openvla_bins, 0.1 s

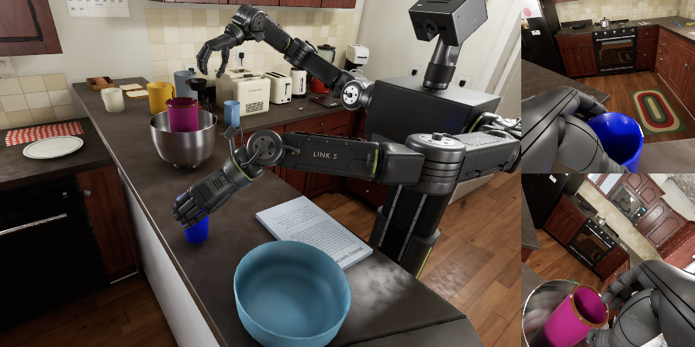R -144 -300 874, -27 90 34, -77 1 -64, 32, tips 13 17 104, 17 61 105, 3 61 105, -10 62 102, -23 64 92. L -143 65 618, -49 50 71, 64 -36 69, 63, tips 12 -1 106, 18 -77 106, 3 -76 106, -10 -73 102, -24 -87 86. Camera 1609, 5 -85 -52

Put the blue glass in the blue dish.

128 128 128 128 128 128 100 128 128 128 128 128 128 128 128 128 128 128 128 128 128 128 140 124 115 128 128 128 150 128 128 128 128 128 128 128 128 128 128 128 128 128 128 128
